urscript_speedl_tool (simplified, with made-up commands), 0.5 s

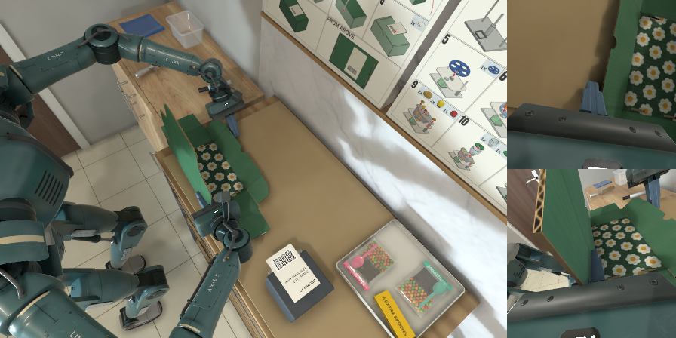R -124 734 370, -50 37 78, 85 6 52, 3. L -42 777 624, 32 85 -42, -84 5 -54, 0. Base. Camera 815, 2 85 53, 100 -2 0

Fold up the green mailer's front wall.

right: speedl(in_tool([-0.002, 0.000, 0.001, 0.00, 0.00, 0.00]), a=5)
right: rq_move(255)
left: speedl(in_tool([0.034, 0.070, -0.056, -0.05, 0.00, 0.00]), a=5)
left: rq_move(254)
set_base([0.000, 0.000, 0.000])
